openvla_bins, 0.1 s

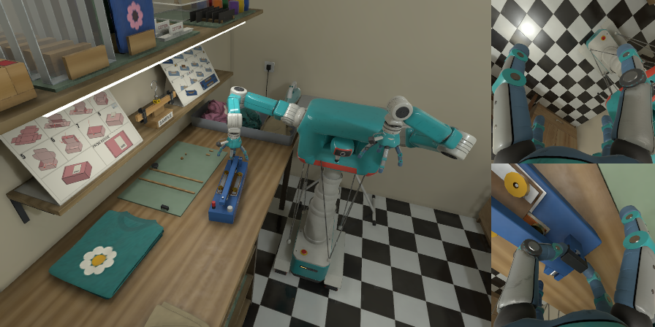R -66 -34 1486, -6 80 60, 17 -59 79, 27, tips 0 -18 120, 75 0 122, 0 23 121, -75 0 122. L 516 -15 1101, -4 82 58, -95 -21 24, 126, tips 0 73 123, 73 0 123, 0 -73 123, -73 0 123. Base. Camera 1773, 4 -81 -58

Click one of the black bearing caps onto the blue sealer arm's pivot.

128 126 127 128 128 128 25 128 128 128 128 128 128 128 128 128 128 128 128 128 128 128 128 128 128 255 128 128 128 128 128 128 128 128 128 128 128 128 128 128 128
